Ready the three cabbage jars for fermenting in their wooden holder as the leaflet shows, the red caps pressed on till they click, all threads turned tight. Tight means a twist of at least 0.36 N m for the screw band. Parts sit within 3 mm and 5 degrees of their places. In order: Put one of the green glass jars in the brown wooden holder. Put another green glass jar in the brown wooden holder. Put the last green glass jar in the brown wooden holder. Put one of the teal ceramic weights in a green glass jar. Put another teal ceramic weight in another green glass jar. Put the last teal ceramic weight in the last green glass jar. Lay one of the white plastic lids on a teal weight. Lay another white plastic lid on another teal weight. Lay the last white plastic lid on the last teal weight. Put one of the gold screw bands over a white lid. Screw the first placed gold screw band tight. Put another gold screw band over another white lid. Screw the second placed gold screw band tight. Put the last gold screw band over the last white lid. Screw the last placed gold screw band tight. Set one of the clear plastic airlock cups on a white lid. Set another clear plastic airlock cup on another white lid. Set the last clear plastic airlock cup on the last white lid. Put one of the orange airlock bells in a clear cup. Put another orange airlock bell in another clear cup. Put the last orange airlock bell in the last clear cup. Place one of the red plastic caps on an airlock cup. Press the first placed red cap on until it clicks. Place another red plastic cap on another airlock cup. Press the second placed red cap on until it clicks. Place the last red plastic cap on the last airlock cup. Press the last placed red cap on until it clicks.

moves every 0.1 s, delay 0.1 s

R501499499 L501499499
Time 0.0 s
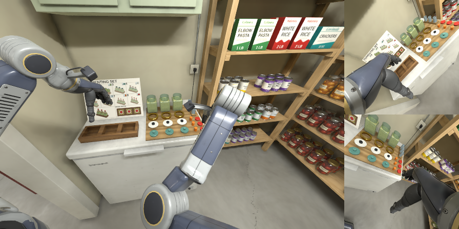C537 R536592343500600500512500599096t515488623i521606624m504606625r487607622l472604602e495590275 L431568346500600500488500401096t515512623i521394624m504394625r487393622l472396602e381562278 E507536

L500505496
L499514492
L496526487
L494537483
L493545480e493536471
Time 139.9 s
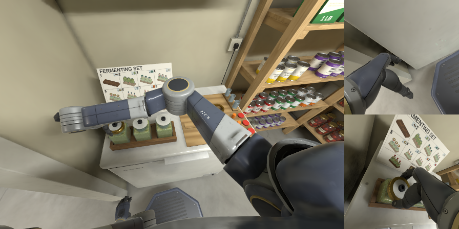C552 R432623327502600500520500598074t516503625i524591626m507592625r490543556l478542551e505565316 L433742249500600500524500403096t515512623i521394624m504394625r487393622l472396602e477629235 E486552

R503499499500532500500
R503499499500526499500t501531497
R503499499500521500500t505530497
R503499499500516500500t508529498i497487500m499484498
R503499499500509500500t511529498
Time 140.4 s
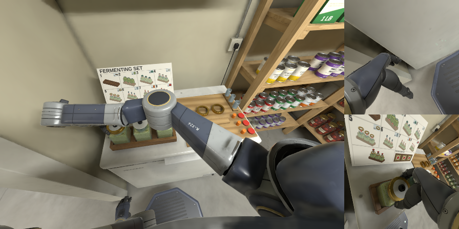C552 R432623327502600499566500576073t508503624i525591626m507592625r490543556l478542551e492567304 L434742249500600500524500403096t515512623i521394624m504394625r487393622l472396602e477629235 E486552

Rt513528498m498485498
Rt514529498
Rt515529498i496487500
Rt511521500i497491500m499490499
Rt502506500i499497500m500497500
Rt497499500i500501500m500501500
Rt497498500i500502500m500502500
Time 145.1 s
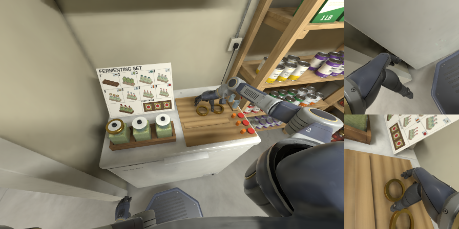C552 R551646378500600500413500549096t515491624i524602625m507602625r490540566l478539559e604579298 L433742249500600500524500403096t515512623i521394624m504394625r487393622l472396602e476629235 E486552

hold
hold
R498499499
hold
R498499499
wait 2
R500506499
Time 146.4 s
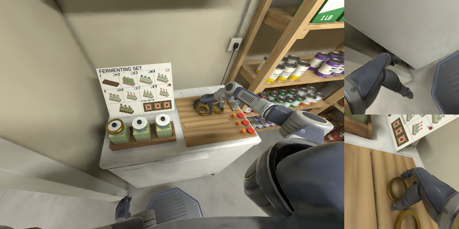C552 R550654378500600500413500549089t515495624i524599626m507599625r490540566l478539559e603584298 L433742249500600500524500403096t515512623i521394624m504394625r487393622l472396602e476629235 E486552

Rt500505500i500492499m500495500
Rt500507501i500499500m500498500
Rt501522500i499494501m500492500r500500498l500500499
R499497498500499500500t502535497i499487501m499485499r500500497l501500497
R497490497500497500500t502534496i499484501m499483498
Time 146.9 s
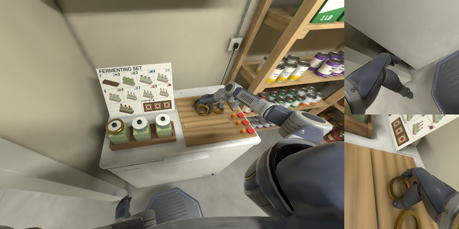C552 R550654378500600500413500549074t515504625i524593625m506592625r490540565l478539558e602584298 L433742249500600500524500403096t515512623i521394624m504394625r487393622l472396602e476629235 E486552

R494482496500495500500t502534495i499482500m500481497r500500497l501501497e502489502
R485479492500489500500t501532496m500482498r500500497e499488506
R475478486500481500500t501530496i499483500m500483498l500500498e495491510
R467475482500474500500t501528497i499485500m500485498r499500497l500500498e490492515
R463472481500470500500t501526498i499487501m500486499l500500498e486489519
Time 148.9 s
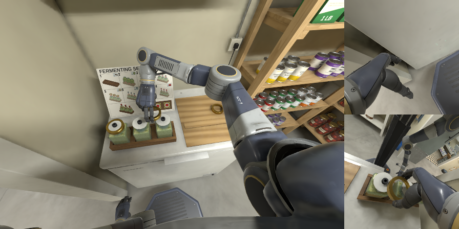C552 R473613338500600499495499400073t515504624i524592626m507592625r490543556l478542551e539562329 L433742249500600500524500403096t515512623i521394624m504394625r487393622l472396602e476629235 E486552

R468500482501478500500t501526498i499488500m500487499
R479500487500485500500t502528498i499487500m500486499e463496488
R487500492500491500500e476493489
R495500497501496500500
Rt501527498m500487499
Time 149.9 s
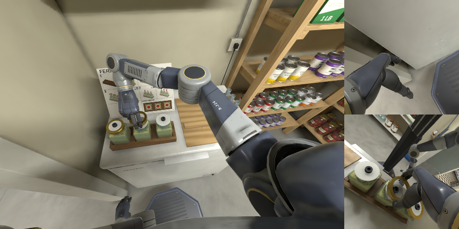C552 R460613332500600500526500404073t515504624i523592625m506591625r490543556l478542551e515559322 L433742249500600500524500403096t515512623i521394624m504394625r487393622l472396602e476629235 E486552

R504509499499500508500
R505509500498500509500t502527498i499488501m501487499
R505507500498500509500t502529497i499486500m501485498
R503505500499500509500t502531497i499485500
R502504499499500508500m500485498
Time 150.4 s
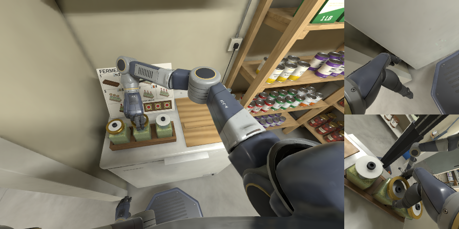C552 R461618332485599497526501404073t515504625i524592626m507591625r490543556l478542551e524563325 L433742249500600500524500403096t515512623i521394624m504394625r487393622l472396602e476629235 E486552

R499503498t501529497
R496502498
R495502498501500495500t501527498i498487501m500486499e483496496
R497504498502500489500e475495492
R498504499502500488500t501525498i499488501m500487499e473498490
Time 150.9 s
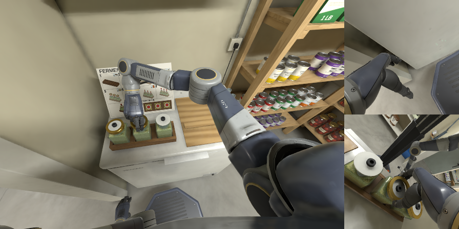C552 R459619332486599497526501404073t515504625i523592626m506592625r490543556l478542551e524563326 L433742249500600500524500403096t515512623i521394624m504394625r487393622l472396602e476628235 E486552

R500504499502500490500t501526498i499487500
R501502499501500494500t501527497i499486500m500486498
hold
hold
Rt501525499i499487501m501487499
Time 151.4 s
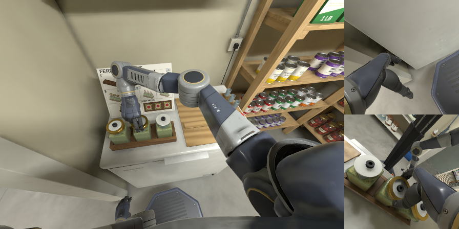C552 R460621332498600499526500404073t515504624i524592626m506592625r490543556l478542551e516563322 L433742249500600500524500403096t515512623i521394624m504394625r487393622l472396602e476629235 E486552

Rt501521499i499490500m501490499
Rt501519499m501491499e501504499
R501500499t501518499i499491500e501509499
Rt501517500i499491501e499510499
Rt500516500e500512498
R501499499500502500500t501515500i499492501m500491499
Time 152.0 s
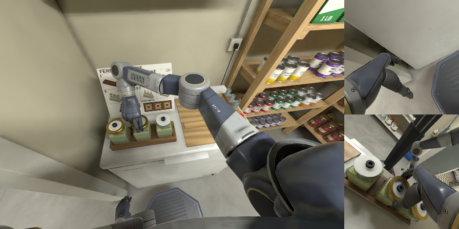C552 R460621332498600499526500403074t515504624i524593625m506592625r490543556l478542551e516566322 L433742249500600500524500403096t515512623i521394624m504394625r487393622l472396602e476629235 E486552

R502500499500510500500t501518500i499491501m500490500
R502500499500519500500t501522499i498489501m500488499
R502500500500529500500t502524499i498488501
R502500500500538500500t503526498i499487500m500487498
R502501499500546500500t503527498
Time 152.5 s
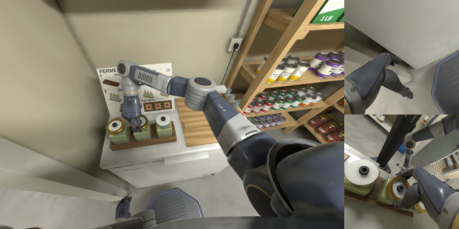C552 R460621332498600500499500400073t514504624i523592626m506592625r490543556l478542551e524571325 L433742249500600500524500403096t515512623i521394624m504394625r487393622l472396602e476629235 E486552

R502500499501551500500m500486499
R502500499501553501500m500487499e558517500
R502500499500553501500t503525498
R502500498500551501500t503523499i498488501m500488499e543504496
R501500498500548500500t503521499i498489501
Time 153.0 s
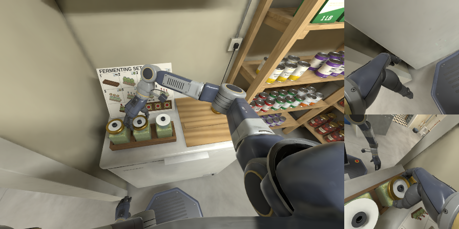C552 R460621332499600502419500442073t514504624i524592625m506592625r490543556l478542551e552580326 L433742249500600500524500403096t515512623i521394624m504394625r487393622l472396602e476629235 E486552

R501500498500544500500t503520499m501489499e525490498
R501500498500541500500t503522499m501488499e517481501
R501500497501540500500i499488501
R501500497501540500500
R500500497500539500500t502523499m500487499
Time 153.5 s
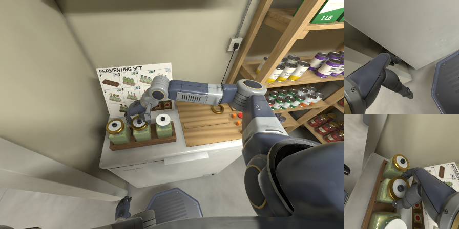C552 R461621332501600502402500521073t515504624i523593626m506592625r490543556l478542551e564573326 L433742249500600500524500403096t515512623i521394624m504394625r487393622l472396602e476629235 E486552

R500500497500542499500t503524499i498487501e476497505
R499500497501546499500t503525498i498486500
R499500498501550499500t503526498m500485499e454499504
R499500498501553499500t503527497i499485500
R499500498501554499500t503527498e444503496
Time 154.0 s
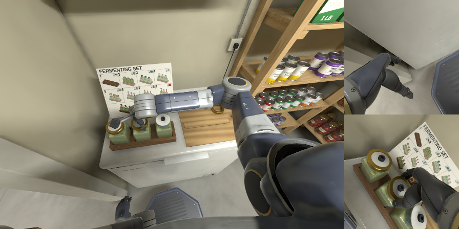C552 R460621331501600500450500587073t515504624i523593626m506592625r490543556l478542551e549572328 L433742249500600500524500403096t515512623i521394624m504394625r487393622l472396602e476629235 E486552

R499500498500553499500t502526498i499487501m501487499e445499492
R499501498500553499500t502525499e447481491
R499501499500554498500e450470489
R499500499500554498500e454467486
R499500499500554499500t504527498e461471484 Le500500501
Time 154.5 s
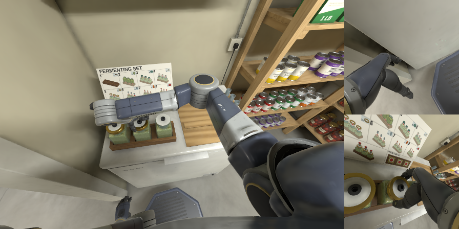C552 R460622331502600499547500588073t514504624i523592626m507591625r490543556l478542551e522567325 L433742249500600500524500403096t515512623i521394624m504394625r487393622l472396602e476629235 E486552

R500500499500551500500t504529497i498486500m500486498e466475483
R500500500500546500500t504530497i498485500m500485498e472480484
R500500500500539500500e478486486
R500500500500530500500t503528497e486493490
R500499500500521500500t502517500i499491501m500491500
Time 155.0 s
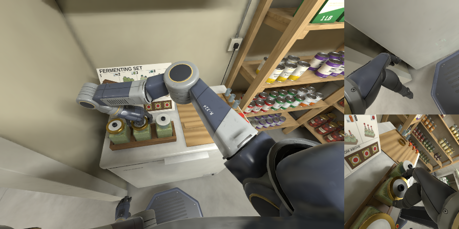C552 R460622331500600498598500518073t515504624i523592626m506592625r490543556l478542551e506554317 L433742249500600500524500403096t515512623i521394624m504394625r487393622l472396602e476629235 E486552

R500499500500510500500t500503500i500498500m500498500
R500499500500503500500t500499500i500501500m500501500
Rt501498500i500502500m500502500
Rt501497500i500503500m500503500
Rt501493500i500506500m500505500r500499501l500499501
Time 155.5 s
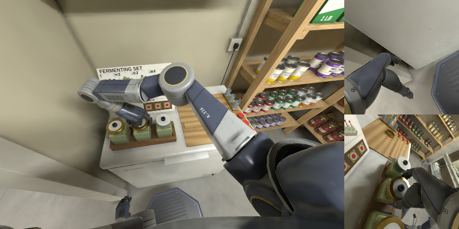C552 R460622331500600498600500499078t514502624i523595626m506594625r490543556l478542551e504555315 L433742249500600500524500403096t515512623i521394624m504394625r487393622l472396602e476629235 E486552

Rt500493500m500506500r500500503
Ri500501500m500503500r500498506l501498505
Rr500499503l501499503
Rr500497504l501498504
R501500499500496500500r500498504l501498503e498493498
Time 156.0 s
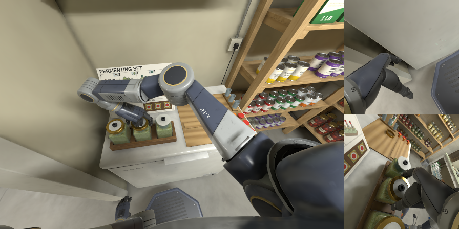C552 R460622331500600498600500499090t514494624i523599626m506600625r490541561l479540555e504555315 L433742249500600500524500403096t515512623i521394624m504394625r487393622l472396602e476629235 E486552

R501500499500488500500e499487498
R501499498500479500500r500500502l500500502
R501499498500469500500r500501501e508483502
R502499499500461500500r500501501l500501501
R502499499500454500500l500501501e518478506
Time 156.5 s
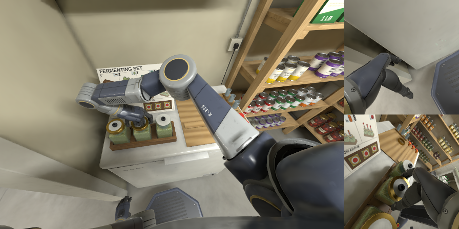C552 R460622331501600498596500530090t514494624i523599626m506600625r490540565l479538559e505548315 L433742249500600500524500403096t515512623i521394624m504394625r487393622l472396602e476629235 E486552

R502500499500449500500
R502499499500447500500
R502499499500447500500
R501499498500447500500e538484510
R501500498500447500500
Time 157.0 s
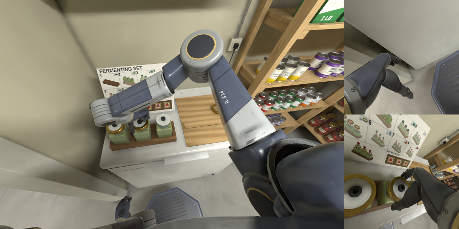C552 R460622332502600500531500595090t514494624i523599626m506600625r490540566l478539560e520537320 L433742249500600500524500403096t515512623i521394624m504394625r487393622l472396602e476629235 E486552

R502500499500448500500
R502500499499448500500e557508513
R502499500499450501500
R502499500500454501500
R501499500500462501500e529500499
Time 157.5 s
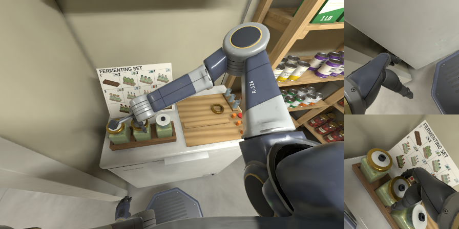C552 R460622331503600501437501577090t514494624i523599626m506600625r490540566l478539560e546537325 L433742249500600500524500403096t515512623i521394624m504394625r487393622l472396602e476629235 E486552

R500500500499469501500
R499500501499473500500
R500499501500474500500
R500499501500473501500e514522504
R500500501500473501500
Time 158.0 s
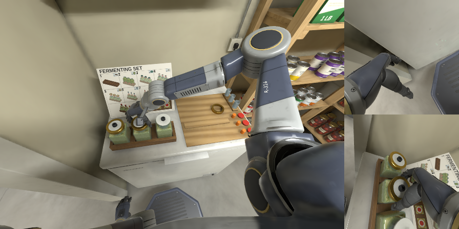C552 R461622331501600502404501527090t514494624i523599626m506600625r490540566l478539560e557539326 L433742249500600500524500403096t515512623i521394624m504394625r487393622l472396602e476629235 E486552

R500500500500472500500
R500499499500469500500e502539505
R500499499500464500500
R500500499501459500500
R500501499501454500500e466523504
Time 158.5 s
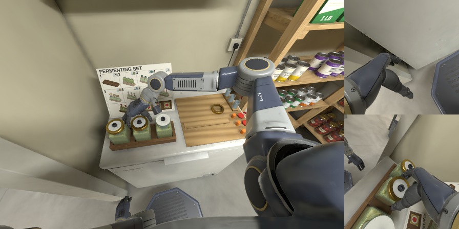C552 R460622332499600502405500470090t514494624i523599626m506600625r490540566l478539560e559559328 L433742249500600500524500403096t515512623i521394624m504394625r487393622l472396602e476629235 E486552

R499500500500449500500
R499499499500447500500e445505499
R499500499501447500500
R499499499501451500500
R499499499501456499500e447493486
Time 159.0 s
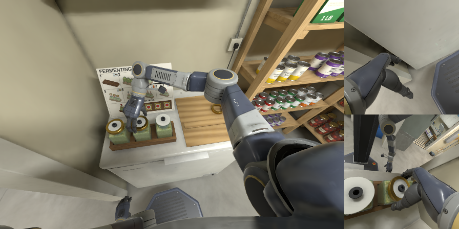C552 R460622332497600500468499405090t514494624i523599626m506600625r490540566l478539560e536566328 L433742249500600500524500403096t515512623i521394624m504394625r487393622l472396602e476629235 E486552

R500499499501465499500
R500499499501474499500
R501499500502485499500
hold
hold
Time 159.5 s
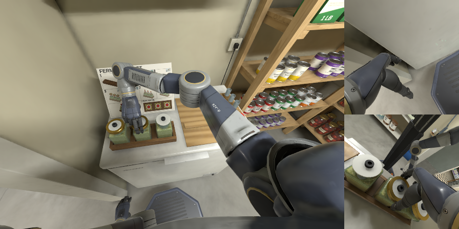C552 R460622332497600498526499403090t514494624i523599626m506600625r490540566l478539560e516564323 L433742249500600500524500403096t515512623i521394624m504394625r487393622l472396602e477628235 E486552

hold
R501499499500500500500
hold
Rt501507500i500494500m500493500
Rt501507501i500497500m500499500
Rt501516502i500494501m500493500r500500499l500500499
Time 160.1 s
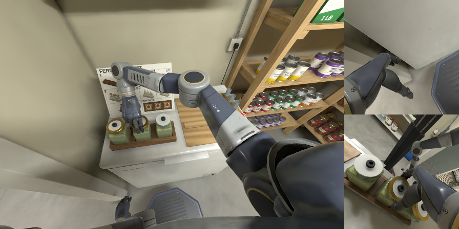C552 R460622332498600499526500404082t515498625i523595626m506596625r490540566l478539560e516564322 L433742249500600500524500403096t515512623i521394624m504394625r487393622l472396602e476628235 E486552

Rt500503500i500496500r500500501l501500500
Rt500496499i500497499
Rt500505500i500498500m500496500r500500499
Rt501526500i500491501m500489499r500500497l500500498
Rt502542495i499481501m500480497
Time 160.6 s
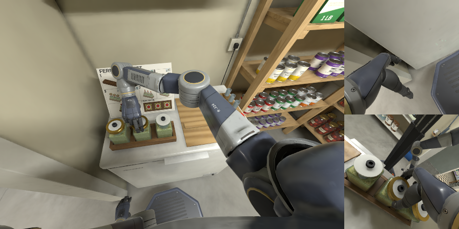C552 R460622332498600499526500404076t515501625i523593625m506592625r490540566l479539559e516564323 L433742249500600500524500403096t515512623i521394624m504394625r487393622l472396602e476628235 E486552

R500500499500503500500t502543494i499479501m500478497r500500497l501500497
R501500499500511500500t503544492i498477499m500475496r500500497
R501500499500521500500i498476499r500500497l501501497e522502508
R501500499500530500500r500500497
R502501499500538500500i498477499r500500497l500500498e546503512
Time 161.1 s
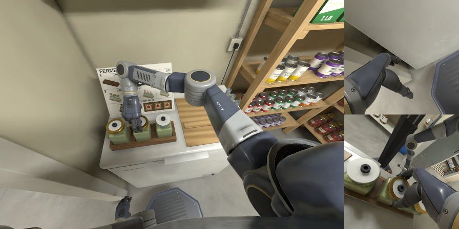C552 R460622332498600500504500400073t515504625i524592626m506591625r490540561l479540555e521564325 L433742249500600500524500403096t515512623i521394624m504394625r487393622l472396602e476629235 E486552

R502501499500546501500i498478499m499476496r500501497l500500498
R502500499501550500500e559502507
R502500499500552500500t503542493i498479499m500477496r500501498l500501498e555498503
R501501499500552500500e551491499
R501500499501550500500e540481498
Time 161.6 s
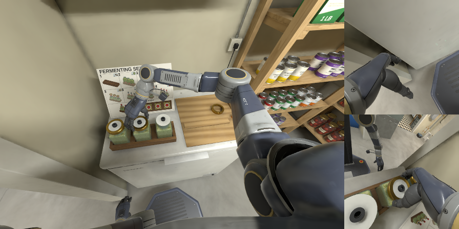C552 R460622332499600501424500435073t515504625i524592626m506591625r490541557l479540552e548565329 L433743249500600500524500403096t515512623i521394624m504394625r487393622l472396602e476629235 E486552

R501500499501547500500t503540494i498480500m499478497r499501499l500501499e526463496
R501500499500539501500m499479497e512454495
R501500499501532500500i498481500r500502499
R501501499501529499500
R501501499500527499500i498480500
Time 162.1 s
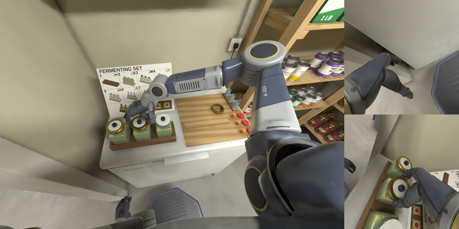C552 R460622332500600502400500505073t515504625i524592626m506591625r490543556l478541551e559546327 L433742249500600500524500403096t515512623i521394624m504394625r487393622l472396602e476629235 E486552

R501500498500526500500t504540494e478461489
R501501498500525500500e484481494
R501501498500524499500e492503502
R501501498500528499500e495521508
R500501498500538499500i498479499m501478496e486525510
